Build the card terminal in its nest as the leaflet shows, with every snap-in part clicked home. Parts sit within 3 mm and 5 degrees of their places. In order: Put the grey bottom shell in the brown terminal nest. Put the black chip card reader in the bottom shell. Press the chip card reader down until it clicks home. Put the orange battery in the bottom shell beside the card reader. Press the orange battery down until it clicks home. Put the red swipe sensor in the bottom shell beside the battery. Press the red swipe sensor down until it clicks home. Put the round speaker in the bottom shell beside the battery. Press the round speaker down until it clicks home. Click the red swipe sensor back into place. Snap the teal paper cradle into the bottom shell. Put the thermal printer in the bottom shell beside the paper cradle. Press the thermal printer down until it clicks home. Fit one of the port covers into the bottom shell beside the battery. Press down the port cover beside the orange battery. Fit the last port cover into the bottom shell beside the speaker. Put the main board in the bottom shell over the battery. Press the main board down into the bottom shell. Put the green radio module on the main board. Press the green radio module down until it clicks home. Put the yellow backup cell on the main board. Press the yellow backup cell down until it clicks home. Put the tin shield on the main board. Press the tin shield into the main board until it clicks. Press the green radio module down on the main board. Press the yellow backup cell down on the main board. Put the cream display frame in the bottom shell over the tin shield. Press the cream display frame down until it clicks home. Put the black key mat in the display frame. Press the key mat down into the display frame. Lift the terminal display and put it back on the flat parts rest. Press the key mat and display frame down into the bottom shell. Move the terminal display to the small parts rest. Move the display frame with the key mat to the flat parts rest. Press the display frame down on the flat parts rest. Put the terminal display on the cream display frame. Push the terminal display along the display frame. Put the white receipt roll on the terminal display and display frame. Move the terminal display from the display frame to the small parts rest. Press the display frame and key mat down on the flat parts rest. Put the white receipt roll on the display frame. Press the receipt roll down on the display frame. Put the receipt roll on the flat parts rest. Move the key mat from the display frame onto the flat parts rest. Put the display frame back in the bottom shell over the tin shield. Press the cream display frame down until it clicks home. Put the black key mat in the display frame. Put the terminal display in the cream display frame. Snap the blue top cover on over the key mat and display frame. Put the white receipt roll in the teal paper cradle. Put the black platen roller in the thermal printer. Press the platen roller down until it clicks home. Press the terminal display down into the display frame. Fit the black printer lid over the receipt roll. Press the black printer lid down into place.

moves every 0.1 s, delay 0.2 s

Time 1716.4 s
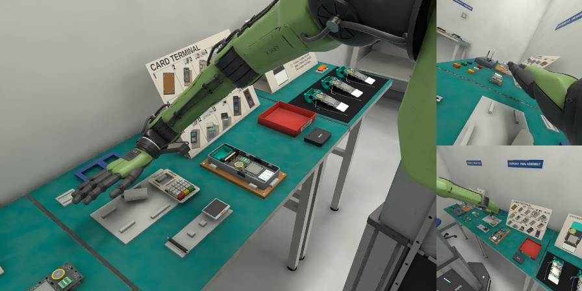C535 R446644392479585452439450439029t556604574i527643597m504653602r483645597e512563416

R499507500
hold
hold
hold
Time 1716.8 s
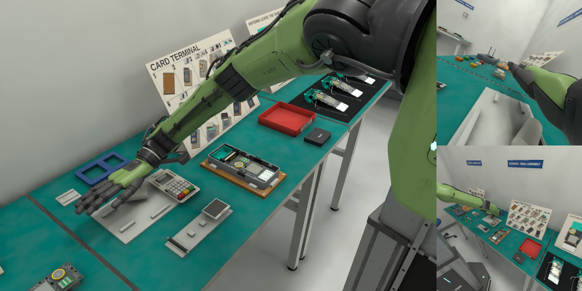C535 R445651393480585451439450438030t556604574i527643597m504653602r483645597e512570417

R501501500
hold
hold
hold
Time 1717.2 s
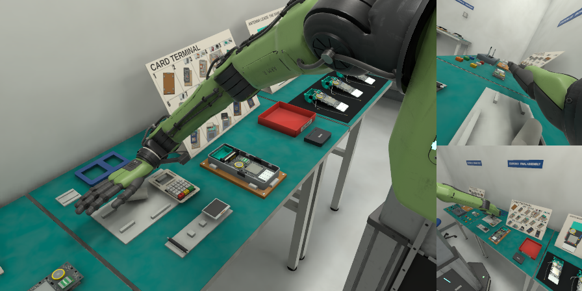C535 R446651392480585451439450438030t556604574i527643597m504653602r483645597e512570417

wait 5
R500501500
R500502500e499503500
R500503500
R500503500e499504500
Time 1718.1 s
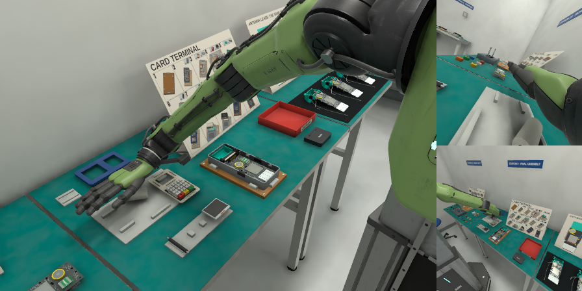C535 R446651393480585452439450438030t556604574i527643597m504653602r483645597e512570417

R500503500
R500504500e500505500
R500504499
R500505499e499506500
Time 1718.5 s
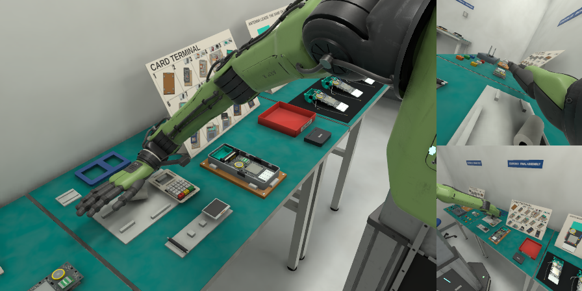C535 R446652393480585452439450438030t556604574i527643597m504653602r483645597e512571417

R500505500
R500505500
R500505500e500506500
R500505500
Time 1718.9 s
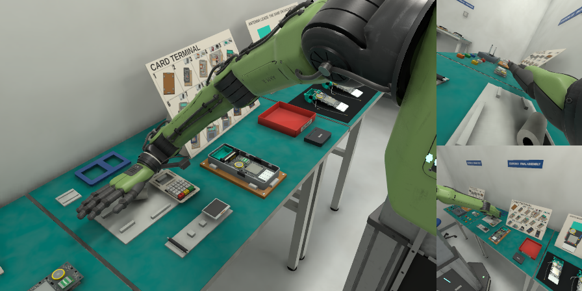C535 R446654393480585451439450438030t556604574i527643597m504653602r483645597e512573417

R500505500e499507500
R500505500
R500505500
R500504500e500505500
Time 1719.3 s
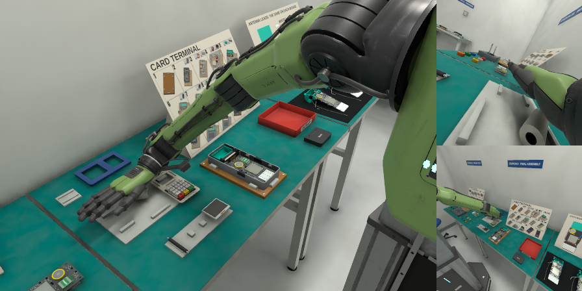C535 R446656393480585451439450438030t556604574i527643597m504653602r483645597e512575417

R500504499
R500504499e500505500
R500503500
R500503500e500504500
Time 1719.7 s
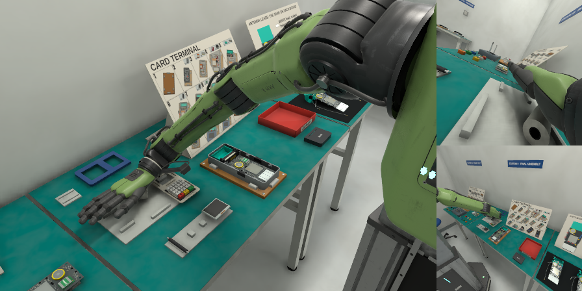C535 R446658393480585452439450438030t556604574i527643597m504653602r483645597e512577417

R500502500
hold
R500501500
hold
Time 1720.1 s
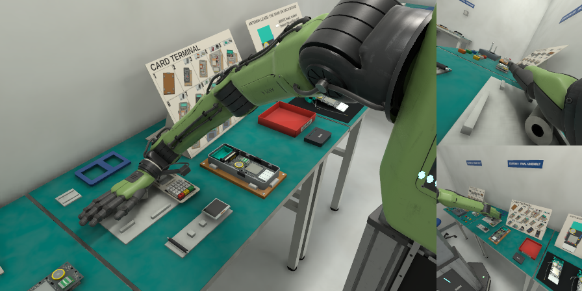C535 R446659393480585451439450438030t556604574i527643597m504653602r483645597e512579417

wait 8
R500501500e499502500
R500502500
R500503500e500504500
R500504500
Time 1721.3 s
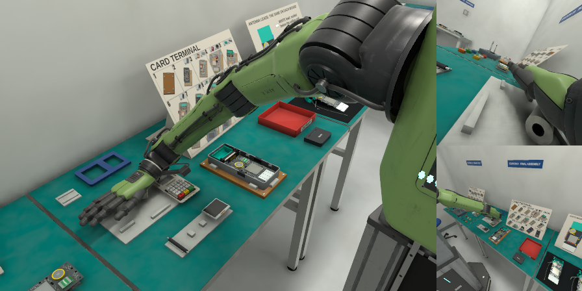C535 R446660393480585451439450438030t556604574i527643597m504653602r483645597e512579417

R500504500
R500503500e500504500
R500502500
R500502500
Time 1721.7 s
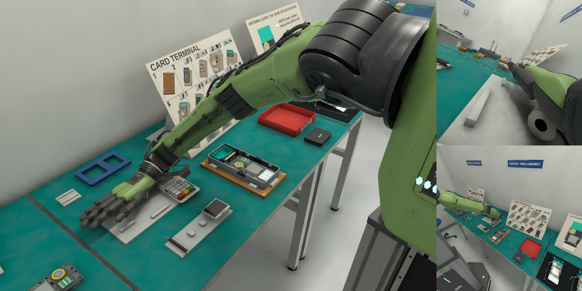C535 R446661393480585451439450438030t556604574i527643597m504653602r483645597e512581417

hold
hold
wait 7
R500501499
R500502499
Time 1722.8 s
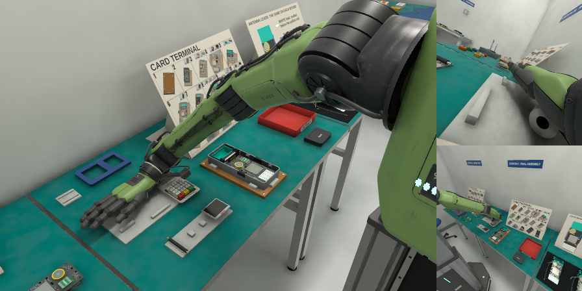C535 R446662393480585452439450438030t556604574i527643597m504653602r483645597e512581417

R500500500
hold
hold
hold
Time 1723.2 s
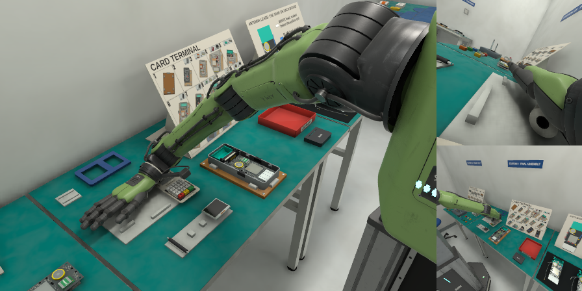C535 R446662393480585452439451438030t556604574i527643597m504653602r483645597e512581417

hold
hold
hold
hold
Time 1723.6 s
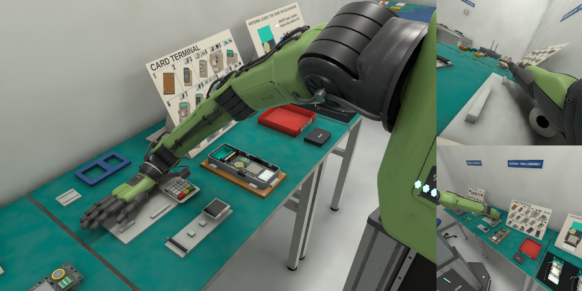C535 R446662393480585451439451438030t556604574i527643597m504653602r483645597e512582417

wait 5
R500501500
hold
hold
hold
R500501499
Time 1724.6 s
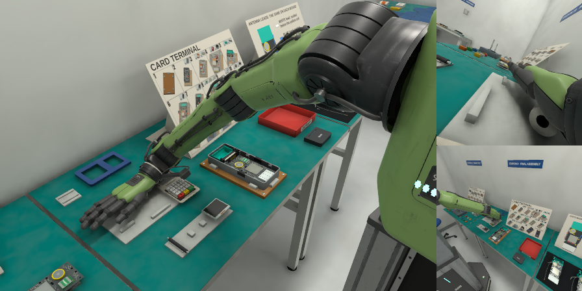C535 R446662393480585452439451438030t556604574i527643597m504653602r483645597e512582417

hold
hold
hold
hold
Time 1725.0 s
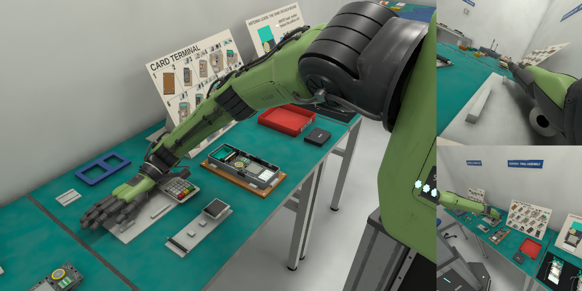C535 R446662393480585452439451438030t556604574i527643597m504653602r483645597e512582417

hold
hold
R500502500
hold
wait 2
